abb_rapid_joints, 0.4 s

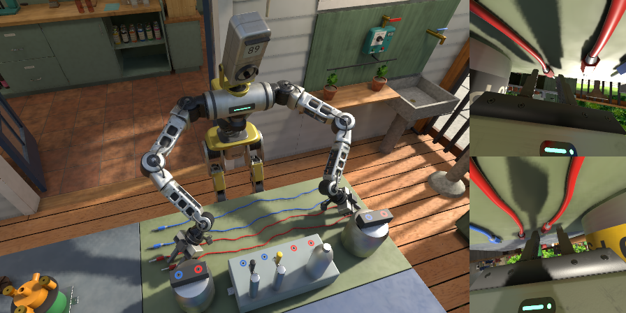R joints 79 41 -110 78 39 -83 -59, 554 -406 23, 31 -70 -64, 92 40 0, 34. L joints 79 42 -110 80 37 -81 -60, 555 397 22, 35 68 -64, -89 46 1, 37. Torso joints 416. Base. Camera 999 -290 1016, -67 19 -72, 28 96 -1
T_ROB_R: MoveAbsJ [78.6,41.0,-110.0,77.7,38.6,-82.6,-58.7], vmax, fine, tool0;
T_ROB_R: g_MoveTo 34.0;
T_ROB_L: MoveAbsJ [78.6,41.6,-110.3,80.1,36.8,-81.4,-59.8], vmax, fine, tool0;
T_ROB_L: g_MoveTo 37.0;
Set_torso [415.8];
Set_base [0.0,0.0,0.0];

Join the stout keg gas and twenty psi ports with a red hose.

T_ROB_R: MoveAbsJ [77.7,40.5,-110.1,76.7,38.3,-81.9,-58.4], vmax, fine, tool0;
T_ROB_R: g_MoveTo 5.9;
T_ROB_L: MoveAbsJ [77.7,40.9,-110.4,78.9,36.5,-80.8,-59.3], vmax, fine, tool0;
T_ROB_L: g_MoveTo 4.3;
Set_base [0.1,0.0,0.0];
